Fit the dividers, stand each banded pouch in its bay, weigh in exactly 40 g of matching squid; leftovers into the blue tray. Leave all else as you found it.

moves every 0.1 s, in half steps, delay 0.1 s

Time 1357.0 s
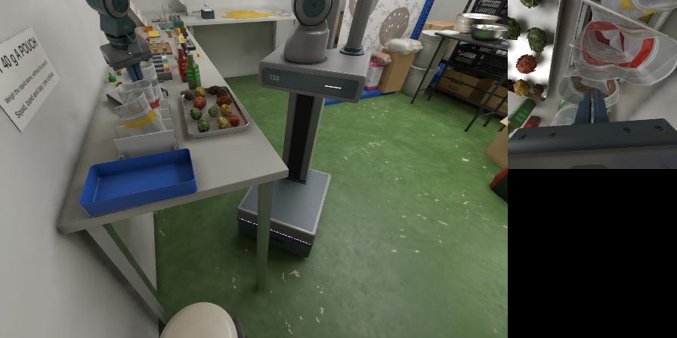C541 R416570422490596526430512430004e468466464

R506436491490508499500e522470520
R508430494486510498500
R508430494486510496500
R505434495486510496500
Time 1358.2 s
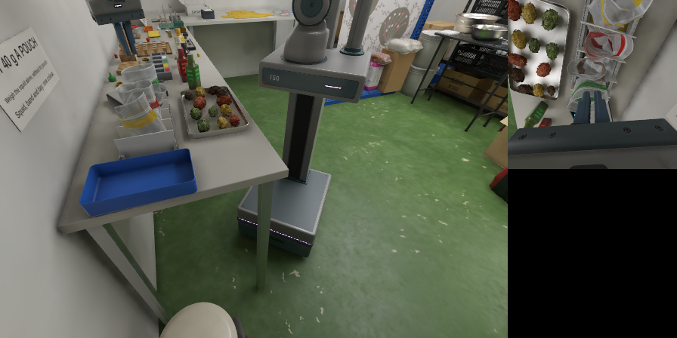C541 R419547420495599513423505436022e477455471

R544528569496504499523e529478553
R551532582496504499500e537474557
R554536587496506499500e540474554
R554538586495506497500
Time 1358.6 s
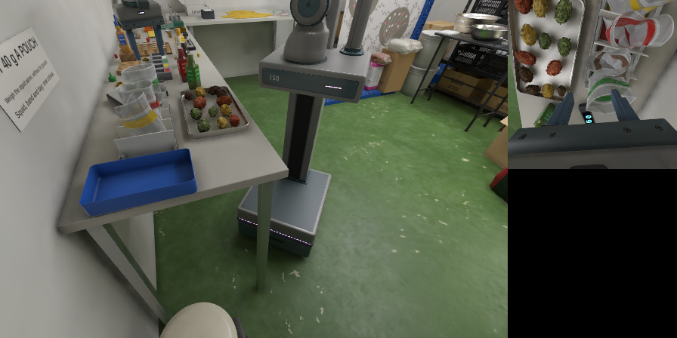C541 R427553434496599511421503438060e483451481

R552544584495506497500
R551548582496504499500
R551554580496504499500e524494542
R550558577496504499500e517502544
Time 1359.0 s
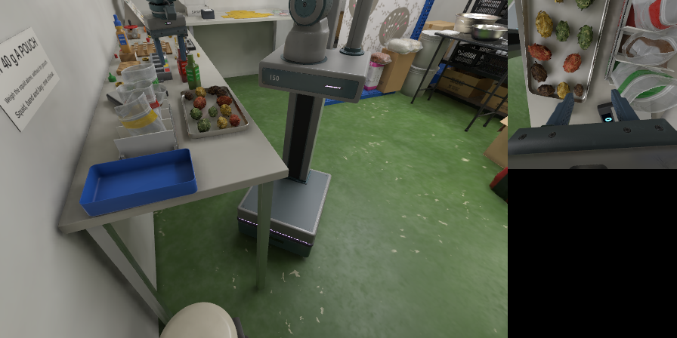C541 R438562451497600507419502441060e490447489

R548560579497506497500
R548560579497506497500
R548560577496506499500
R548560577496506499500e506514541
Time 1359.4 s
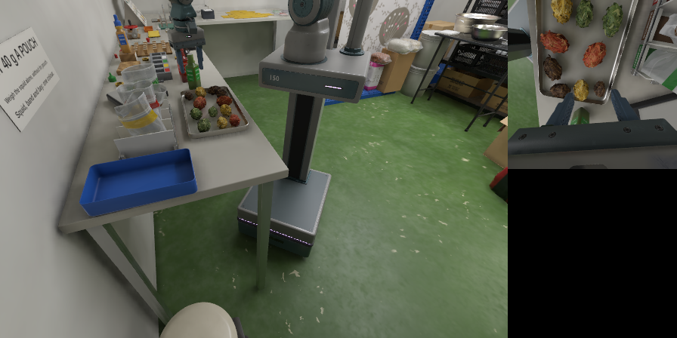C541 R448574467499600504417502444060e493447498

R548560577496504499500e503518544
R546558576496504499500
R540550566496504499500
R532538552
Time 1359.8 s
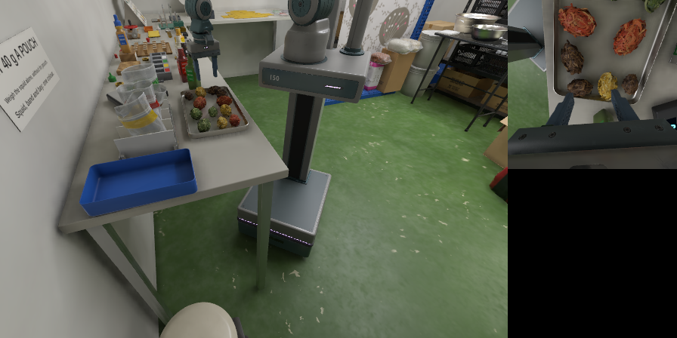C541 R458586482500600501415500447060e494451506

R518522527
R506508510500500500500
R500500500
hold
